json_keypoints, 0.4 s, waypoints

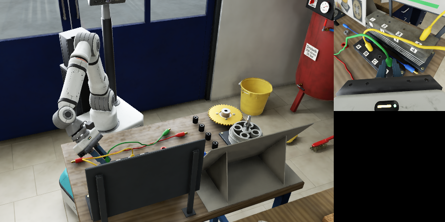R 539 -294 86, 67 30 -68, 42 -91 1, 15. Base. Camera 1393 -790 1030, -59 55 -59, 67 74 3
{"arm": {"points": [458.0, -329.5, 167.5, 531.2, -277.4, 86.0, 545.9, -309.6, 86.3]}, "base": [0.0, 0.0, 0.000]}

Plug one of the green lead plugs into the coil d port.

{"arm": {"points": [457.4, -329.1, 147.6, 534.5, -283.8, 66.9, 542.9, -302.3, 67.1]}, "base": [0.6, 0.0, 0.000]}
